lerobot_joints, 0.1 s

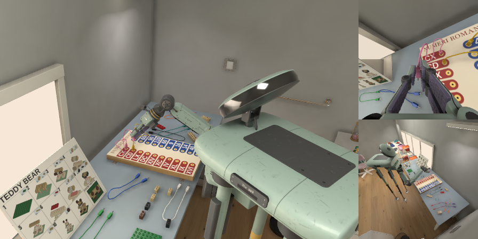R joints 55 80 -60 102 -87 81 30, 799 41 962, 38 53 -76, 35 -84 -42, 11. Torso joints 595. Base. Camera -331 706 1749, 67 -57 -47, -62 -79 7
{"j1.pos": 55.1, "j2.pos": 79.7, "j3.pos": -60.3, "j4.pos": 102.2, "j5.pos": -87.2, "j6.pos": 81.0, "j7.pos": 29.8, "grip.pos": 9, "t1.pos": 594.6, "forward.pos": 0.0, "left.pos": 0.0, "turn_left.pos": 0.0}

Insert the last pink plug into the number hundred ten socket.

{"j1.pos": 58.3, "j2.pos": 75.3, "j3.pos": -58.3, "j4.pos": 100.0, "j5.pos": -85.1, "j6.pos": 79.3, "j7.pos": 14.9, "grip.pos": 0, "t1.pos": 594.7, "forward.pos": -0.1, "left.pos": 0.0, "turn_left.pos": 0.0}
